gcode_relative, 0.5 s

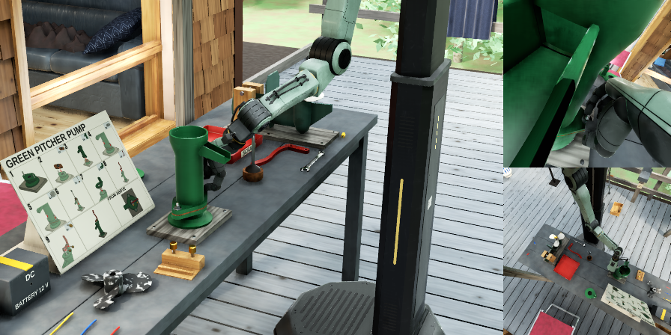R 343 488 854, 4 23 -97, 99 -16 0, 1, tips 15 40 126, 27 68 130, 8 53 79, -14 51 70. Base. Camera -608 2273 1761, 38 -84 -38, -91 -41 1

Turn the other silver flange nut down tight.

G91 G1 X0.0 Y0.0 Z0.0 A0.0 B0.0 C0.0 S10.6
M100 (thumb) 6.2 -4.7 1.6
M100 (index) -4.6 7.6 -0.2
M100 (middle) 0.0 -0.3 10.2
M100 (ring) 0.0 -2.6 8.5
